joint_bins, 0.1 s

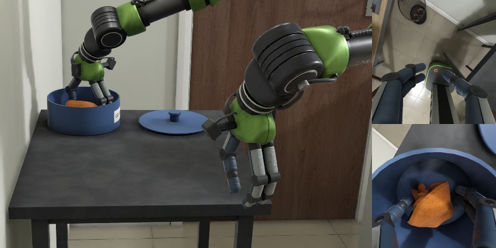R joints 19 21 46 -40 -41 -115, 566 -434 27, 0 -1 -100, -52 86 0, 84, tips 0 -51 146, 12 50 147, -12 50 147. L joints 13 2 87 40 -92 86, 473 238 112, 0 0 -100, 15 -99 0, 33, tips 0 26 145, 12 -24 146, -12 -24 147. Torso joints 813. Base. Camera 887 1009 523, -35 -87 -33, -93 36 4

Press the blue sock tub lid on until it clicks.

128 124 141 134 121 120 172 128 128 128 128 128 128 128 128 128 128 128 128 128 128 128 68 128 128 128 128 128 128 128 128 128 128 128 128 128
